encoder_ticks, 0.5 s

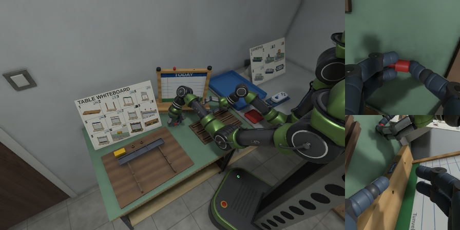R joints -4 -9 123 24 -88 -18, 541 -78 103, 79 54 -28, 35 -3 94, 34, tips 0 -26 146, 12 25 146, -12 25 147. L joints -19 34 69 -38 -101 -96, 650 94 17, -1 -4 -100, 28 96 -4, 13, tips 0 16 145, 12 -14 146, -12 -14 146. Torso joints 539. Base. Camera 233 686 874, 41 -55 -73, -80 -61 1
2006,1947,3451,2324,1048,1841,34,0,-26,146,12,25,146,-12,25,147,1836,2429,2828,1610,900,958,13,0,16,145,12,-14,146,-12,-14,146,539,0,0,2048

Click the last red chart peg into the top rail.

2006,1947,3451,2324,1048,1841,35,0,-27,146,12,24,146,-12,25,146,1836,2431,2841,1609,889,949,0,0,10,142,12,-8,145,-12,-8,145,539,0,0,2048
